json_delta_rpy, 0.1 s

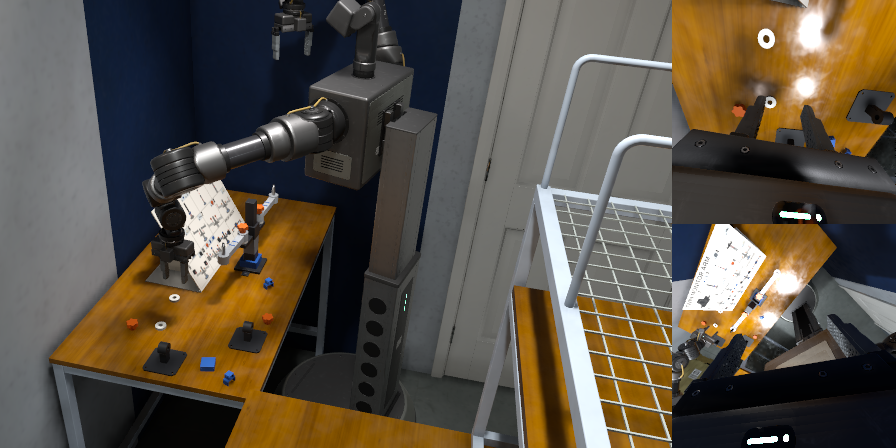R 330 -80 1481, 0 0 -100, -40 -92 0, 110. L 378 470 945, -1 0 -100, -99 -16 1, 48. Base. Camera -619 1626 2013, 35 -79 -50, -89 -44 7

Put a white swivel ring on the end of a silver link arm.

{"left": {"position": {"x": 2.9, "y": 15.7, "z": -17.1}, "rotation": {"roll": 0.0, "pitch": 0.0, "yaw": 4.5}}}
